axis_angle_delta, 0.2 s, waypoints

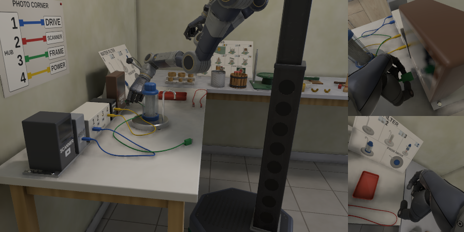R 394 -281 308, 0 0 -100, 100 0 0, 17, tips 17 24 106, 17 70 107, 6 44 74, -10 40 66, -21 39 60. L 558 145 41, 38 10 -92, 29 -96 1, 7, tips 18 -31 106, 19 -62 108, 6 -45 63, -10 -43 55, -22 -42 50. Base. Camera -127 1227 433, 36 -87 -33, -92 -39 2

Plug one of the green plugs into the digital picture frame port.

right position: 0.0 0.0 0.0; rotation: -0.30 0.26 -0.92 0.2; gripper: 1.6; thumb: 0.0 0.0 0.0; index: 0.0 -0.1 0.0; middle: 0.0 0.0 0.0; ring: 0.0 0.0 -0.1; little: -0.1 0.0 0.0
left position: 0.9 0.4 0.0; rotation: -0.36 -0.50 -0.79 0.1; gripper: 0.0; thumb: 0.0 -0.6 -0.2; index: 0.1 1.1 -0.6; middle: 0.0 0.0 0.0; ring: 0.0 0.0 0.0; little: 0.0 0.0 0.0
base: 0.0 0.1 0.0
